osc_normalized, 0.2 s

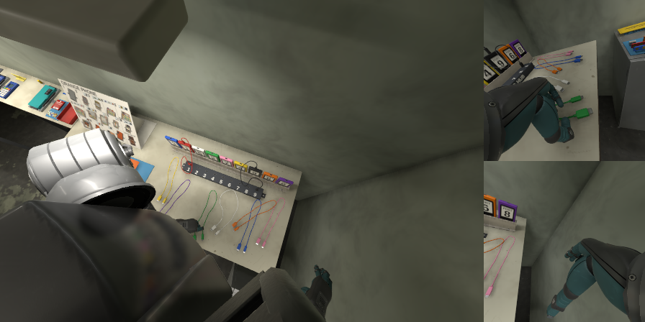R 250 -266 257, -1 0 -100, 100 0 -1, 96, tips 15 -12 123, 21 106 124, 4 106 125, -13 107 122. L -45 133 19, -7 -20 -98, -91 42 -2, 13, tips 17 -27 106, 18 -67 107, 6 -43 74, -10 -40 66. Base. Camera 191 42 970, 19 25 -95, 80 -59 0

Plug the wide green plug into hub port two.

[0.000, 0.000, 0.000, 0.000, 0.000, 0.000, -1.00, 0.000, 0.000, 0.000, 0.000, 0.000, 0.000, 0.000, 0.000, 0.000, 0.000, 0.000, 0.000, 0.067, 0.058, 0.022, -0.005, -0.003, 0.074, 0.71, 0.000, 0.000, 0.000, 0.000, 0.000, 0.000, 0.000, 0.000, 0.000, 0.000, 0.000, 0.000, 0.000, 0.000, 0.000]
